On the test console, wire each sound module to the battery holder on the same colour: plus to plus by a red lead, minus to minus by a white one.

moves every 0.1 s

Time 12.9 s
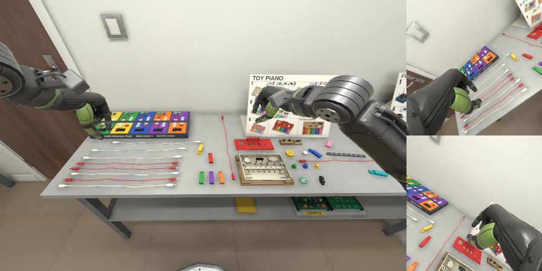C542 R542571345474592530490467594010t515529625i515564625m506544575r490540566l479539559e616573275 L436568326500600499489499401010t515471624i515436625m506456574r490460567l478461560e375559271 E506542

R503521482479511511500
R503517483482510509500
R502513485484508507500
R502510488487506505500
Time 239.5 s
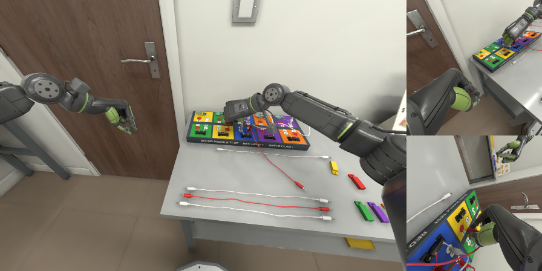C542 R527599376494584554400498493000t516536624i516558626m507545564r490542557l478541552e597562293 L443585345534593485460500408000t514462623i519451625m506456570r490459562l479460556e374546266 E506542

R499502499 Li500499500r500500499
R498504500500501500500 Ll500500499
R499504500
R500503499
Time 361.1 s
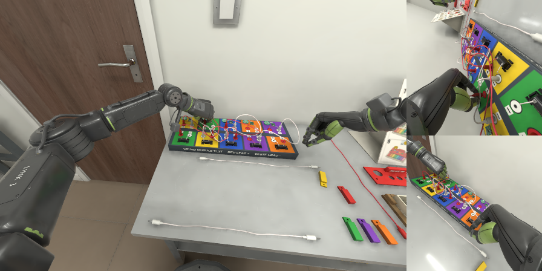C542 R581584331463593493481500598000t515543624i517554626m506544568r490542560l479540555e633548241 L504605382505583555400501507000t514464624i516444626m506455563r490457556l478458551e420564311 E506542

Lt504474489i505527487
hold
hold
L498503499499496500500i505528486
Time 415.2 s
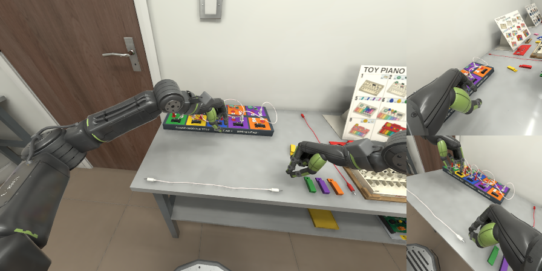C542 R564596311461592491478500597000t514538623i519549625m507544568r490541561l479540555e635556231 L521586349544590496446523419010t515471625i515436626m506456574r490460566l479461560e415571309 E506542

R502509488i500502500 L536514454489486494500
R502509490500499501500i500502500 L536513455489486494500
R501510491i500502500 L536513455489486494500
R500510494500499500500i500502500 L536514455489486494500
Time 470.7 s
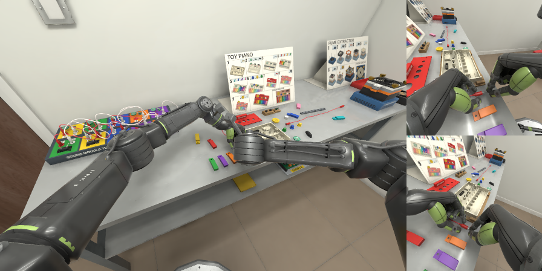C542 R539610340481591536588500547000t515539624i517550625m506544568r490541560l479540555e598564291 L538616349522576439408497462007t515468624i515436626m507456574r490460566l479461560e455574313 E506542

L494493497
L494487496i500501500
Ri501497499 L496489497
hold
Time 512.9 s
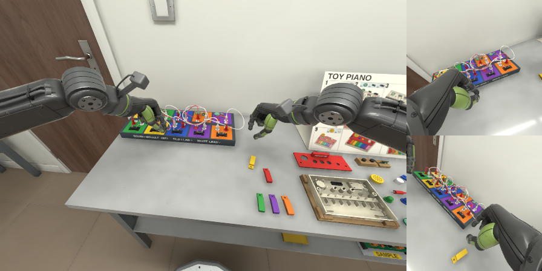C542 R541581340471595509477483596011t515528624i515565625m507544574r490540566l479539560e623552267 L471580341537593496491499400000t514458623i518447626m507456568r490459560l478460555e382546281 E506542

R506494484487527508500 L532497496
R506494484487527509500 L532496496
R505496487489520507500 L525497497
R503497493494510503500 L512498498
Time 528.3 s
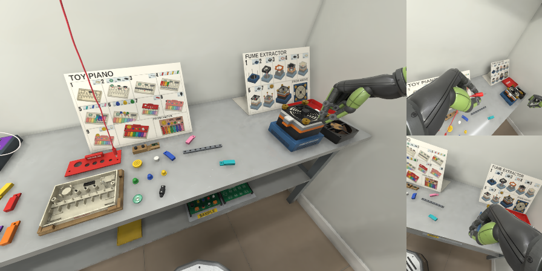C542 R582562331463593492478500598000t514541624i518552626m507544568r490541561l479540555e631550248 L453497332576564505506500400001t515465624i516444626m507455564r490458557l479458552e384532280 E506542

B498519507
B497525509
B496531511
B495537514
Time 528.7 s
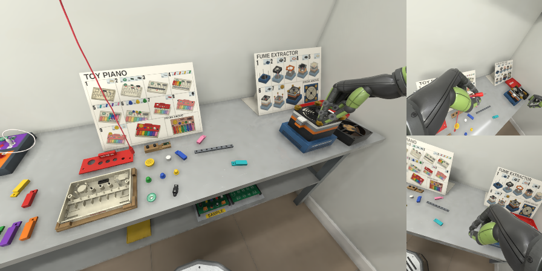C542 R581562331463593492478500598000t514541624i518552626m507544568r490541561l479540555e631550248 L453497332577564505506500400001t515465624i516444626m507455564r490458557l479458552e384532280 E506542

B494542516
B493547517
B493552519
B492557521
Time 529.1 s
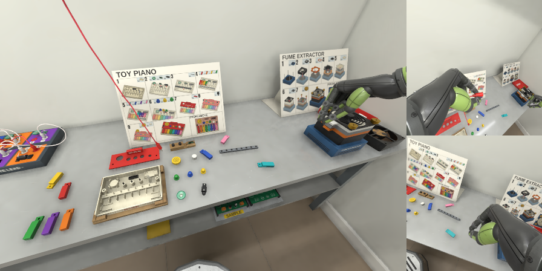C542 R582562331463593492478500598000t514541624i518552626m507544568r490541561l479540555e631550248 L453497332576564505506500400001t515465624i516444626m507455564r490458557l479458552e384532280 E506542

B492560523
B491563524
B490566525
B490569525
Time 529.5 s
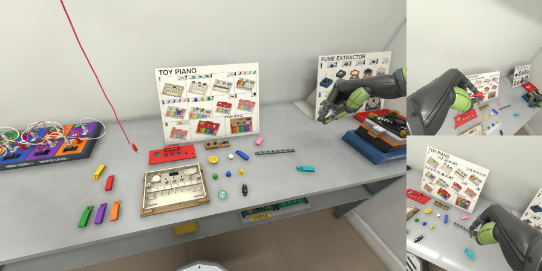C542 R582562331463593492478500598000t514541624i518552626m507544568r490541561l479540555e631550248 L453497332576564505506500400001t515465624i516444626m507455564r490458557l479458552e385532280 E506542

B490570526
B490571527
B489572527
B489572527
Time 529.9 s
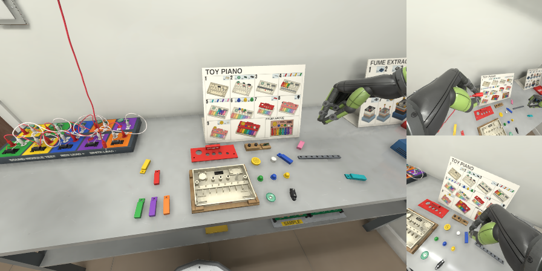C542 R582562331463593492478500598000t514541624i518552626m507544568r490541561l479540555e631550248 L453497332577564505506500400001t515465624i516444626m507455564r490458557l479458552e385532280 E506542

B490572526
B490570526
Rt501502499 B490568525
B490566525
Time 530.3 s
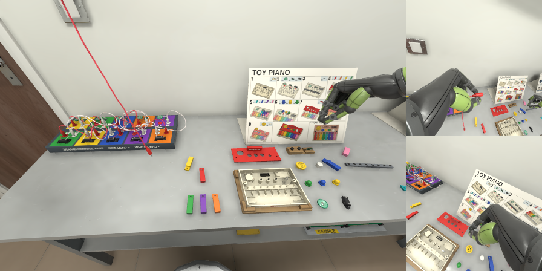C542 R582562331463593492478500598000t514540624i518552626m507544568r490541561l479540555e632550248 L453497332577564505506500400001t515465624i516444626m507455564r490458557l479458552e385532280 E506542

B491563524
B491560523
B492556521
B493552519
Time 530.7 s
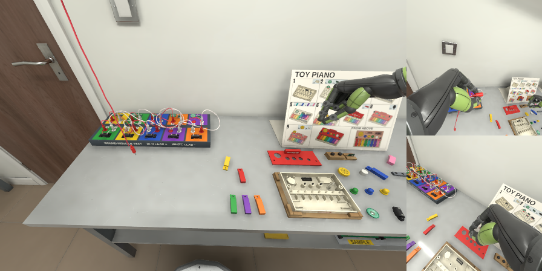C542 R582562331463593492478500598000t514540624i518552626m507544568r490541561l479540555e632550248 L453497332577564505506500400001t515465624i516444626m507455564r490458557l479458552e386532280 E506542

B494547517
B494542515
B495536513
B496530512
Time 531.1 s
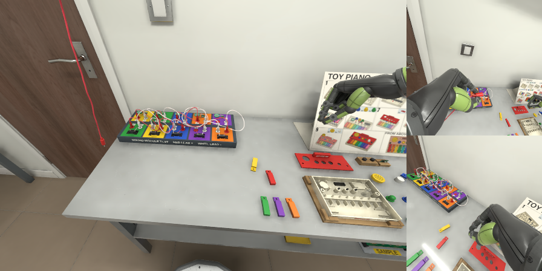C542 R582562331464593492478500598000t514540624i518552626m507544568r490541561l479540555e632550248 L453497332577564505506500400001t515465624i516444626m507455564r490458557l479458552e386532280 E506542

B497524509
Rt500503499 B498518507
B499512504
B499506502
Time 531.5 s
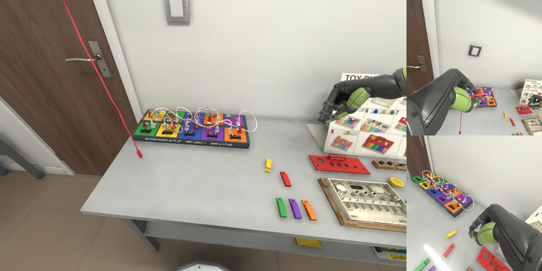C542 R582562331463593492478500598000t514540624i518552626m507544568r490541561l479540555e632550248 L453497332577564505506500400001t515465624i516444626m507455564r490458557l479458552e386532281 E506542

Rt501503499
hold
hold
hold
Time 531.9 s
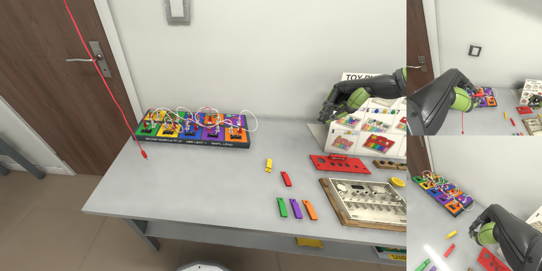C542 R582562331463593492478500598000t514540624i518552626m507544568r490541561l479540555e631550248 L453497332577564505506500400001t515465624i516444626m507455564r490458557l479458552e385532281 E506542

Lt500493498
hold
hold
hold
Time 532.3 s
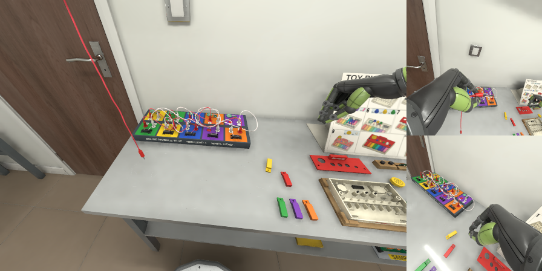C542 R582562331463593492478500598000t514540624i518552626m507544568r490541561l479540555e632550248 L453497332577564505506500400001t514465624i516444626m507455564r490458557l479458552e385532280 E506542

hold
R500502499 L500525501500500505500
R500505499 L500550503500499509500
R499506500 L504555503499499510500
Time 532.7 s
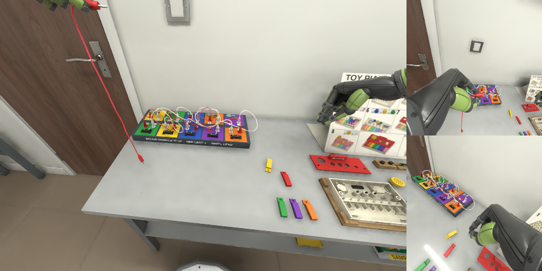C542 R582563331463593492478500598000t514540624i518552626m507544568r490541561l479540555e632551247 L453508333572569505507500400001t514465624i516444626m507455564r490458557l479458552e382537279 E506542

R499506500 L508547500499500510500t501492498i502510497
R500507500 L512543499499501510500t501493498i502509497r499499499l500500499
R501507499 L515542499499502510500
R500506499 L521540498500505511500i501508497e501504503
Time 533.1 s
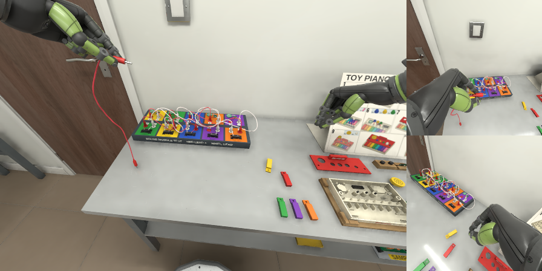C542 R582566331463593492478500598000t514540624i518552626m507544568r490541561l479540555e632552247 L457528333561579504505500400001t514466624i517444626m507455564r490457557l478458551e380543277 E506542

R500505500 L528538498501509511500l500500501
R500506500 L535535498501513510500
R500507500 L538534498501516510500
R500506500 L539533499502517510500
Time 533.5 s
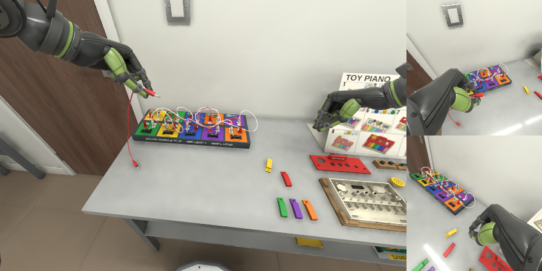C542 R582569331463593492478500598000t514540624i518552626m507544568r490541561l479540555e632553246 L471544331548587495487501401001t514466624i516444626m507455564r489457557l478458552e384544284 E506542

R500505500 L538533502504518510500
R500506499 L536532509508521511500
R499506499 L532529515512524511500t502492498i501509497e520507522
R499506499 L526525520515525510500t502490497i501510496l501500499
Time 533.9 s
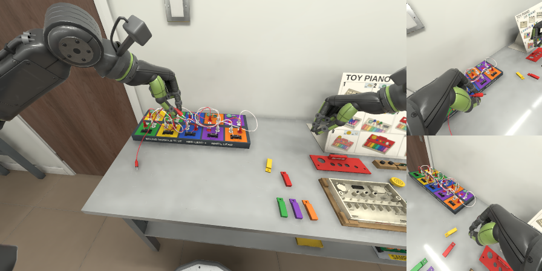C542 R582572331463593492478500598000t514540624i518552626m507544568r490541561l479540555e632553245 L486559334531595492457507410001t514466624i516444626m507455564r489457557l478458552e393547294 E506542

R499505499 L520520524517525509500t502488497i502512496
R499505499 L516518526517525509500t502487496i502513495m500500499l500500499
R500506500 L514517527518525508500t503485495i503515494r500500499
R500506500 L514517527518525508500t503484495i503517494
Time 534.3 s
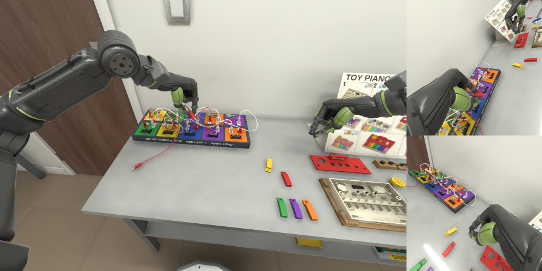C542 R582575332463593492478500598000t514540624i518552626m507544568r490541561l479540555e632554245 L494568346518598507425518436000t514465624i516445626m507455563r489457556l478458551e400551301 E506542

R499506499 L514518526518525508500
R499505499 L514518526518525508500
R499505499 L513518526518525508500i503517493e517509511
R499506499 L513517526518525508500e519507511
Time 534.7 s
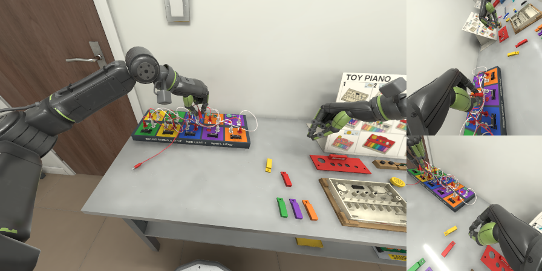C542 R582578332463593492478500598000t514540624i518552626m507544568r490541561l479540555e633555244 L500576358512596526406519473000t515465624i517445626m507455563r490457556l478458551e407556306 E506542

R499506499 L513518526518525508500
R499506499 L513519526518525508500
R499505500 L513520526518525508500
R499506499 L510526522515521507500
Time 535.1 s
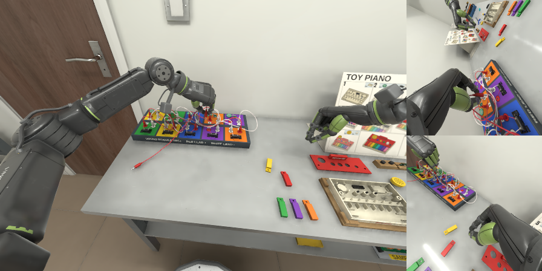C542 R582581332463593492478500598000t514540624i518552626m507544568r490541561l479540555e633555243 L506584370514588545401509513000t515465624i519445626m507455563r490457556l478458551e417561310 E506542

R499505499 L507531516511515505500
R499505499 L503532508507508503500
R499505500500500499500 L500529502503503501500t503489497i499511496
R499503499 L499517500t503493498i498507497
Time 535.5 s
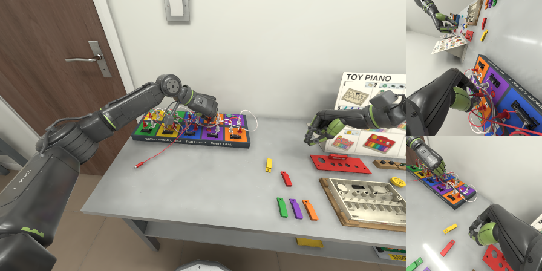C542 R582584332463593492478500598000t514540624i518552626m507544568r490541561l479540555e633556243 L508598374517584552404502529000t515465624i518445626m507455563r490457556l478458551e421568311 E506542

Rt501504499 Lt504493498
Lt503493498m500500501r500500501l501500501
hold
L499499499
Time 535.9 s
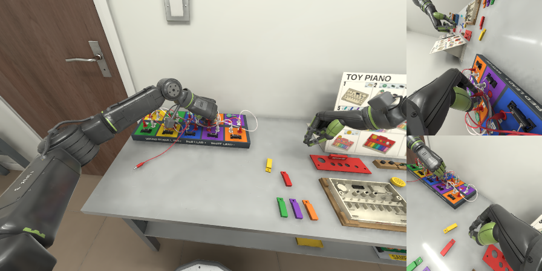C542 R582584332464593492478500598000t514541624i518552626m507544568r490541561l479540555e633556243 L509599375517584552404502528001t517465624i516444626m507455564r490457557l478458552e421569311 E506542

hold
L498499499t499493498
hold
hold
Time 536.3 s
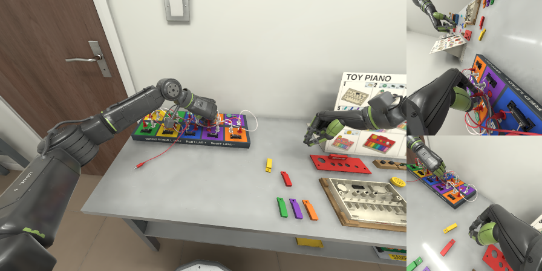C542 R582584332464593492478500598000t514541624i518552626m507544568r490541561l479540555e633556243 L508599374517584552404502528001t516465624i516444626m507455564r490457557l478458552e421569311 E506542

hold
L500502499502500503500e501495501
Rt500503499 L500505500503500506500
L501506500503500506500
